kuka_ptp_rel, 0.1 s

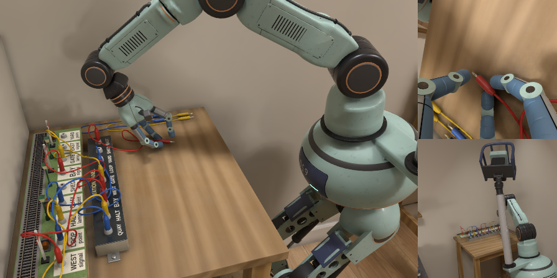R joints 17 45 74 -1 83 -7, 426 -152 18, -52 10 -85, 83 -15 -53, 25, tips 0 -33 147, 13 6 147, -13 8 146. Torso joints 193. Base. Camera 557 744 612, -24 -80 -55, -96 29 0

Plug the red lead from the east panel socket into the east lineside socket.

PTP_REL {A1 -0.20, A2 3.21, A3 -4.87, A4 -0.33, A5 5.58, A6 0.13}
GRIP(25.8)
